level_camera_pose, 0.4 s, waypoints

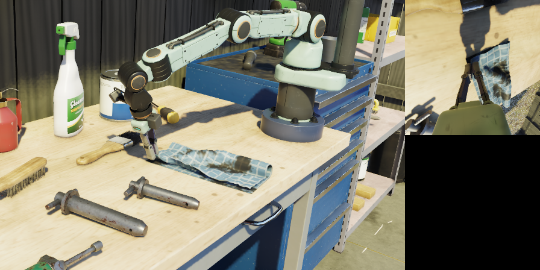R -74 438 1090, 20 90 37, 43 -43 79, 2. Camera 469, 3 34 94, 100 -8 0
R482610522520590537543457579002

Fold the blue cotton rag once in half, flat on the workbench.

R481610522520590538543457580020
